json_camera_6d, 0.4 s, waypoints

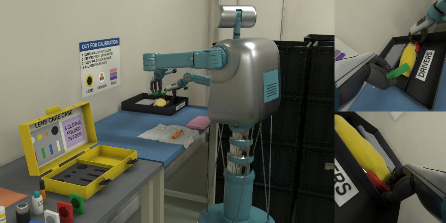R 7 -77 2657, -19 89 42, -96 -25 10, 24, tips 15 27 125, 21 66 125, 4 66 126. L -58 -108 2386, 11 94 34, 60 21 -78, 11, tips 16 -35 123, 21 -61 125, 5 -61 125. Base. Camera 1462, 1 -97 -26
{"right": {"position": [0.007, -0.077, 2.657], "rotation": [-0.194, 0.383, -0.903, -0.963, -0.251, 0.100], "gripper": 0.024, "thumb": [0.015, 0.027, 0.125], "index": [0.021, 0.066, 0.125], "middle": [0.004, 0.066, 0.126]}, "left": {"position": [-0.058, -0.108, 2.386], "rotation": [0.796, -0.282, 0.535, 0.595, 0.211, -0.775], "gripper": 0.011, "thumb": [0.016, -0.035, 0.123], "index": [0.021, -0.061, 0.125], "middle": [0.005, -0.061, 0.125]}, "base": [0.000, 0.000, 0.000]}

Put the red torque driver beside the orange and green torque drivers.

{"right": {"position": [0.007, -0.075, 2.658], "rotation": [-0.194, 0.381, -0.904, -0.962, -0.252, 0.100], "gripper": 0.025, "thumb": [0.015, 0.026, 0.124], "index": [0.021, 0.067, 0.125], "middle": [0.004, 0.066, 0.125]}, "left": {"position": [-0.059, -0.107, 2.386], "rotation": [0.804, -0.278, 0.525, 0.585, 0.213, -0.783], "gripper": 0.000, "thumb": [0.018, -0.050, 0.118], "index": [0.020, -0.049, 0.121], "middle": [0.005, -0.058, 0.124]}, "base": [0.000, 0.000, 0.000]}
